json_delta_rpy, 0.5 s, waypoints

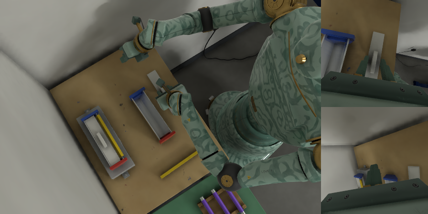R 587 -250 1024, 58 -1 -82, -78 -32 -54, 0. L 461 -139 884, 18 -51 -84, -94 -34 0, 34. Base. Camera 543 221 2206, -4 -22 -97, -98 21 -1

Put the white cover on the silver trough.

{"right": {"position": {"x": -0.1, "y": 0.0, "z": 0.0}}, "left": {"position": {"x": 0.4, "y": 0.9, "z": 0.6}, "rotation": {"roll": 0.0, "pitch": 0.0, "yaw": 0.5}, "grip": 0.07}, "base": {"forward": 0.1, "left": 0.0, "turn_left": 0.0}}
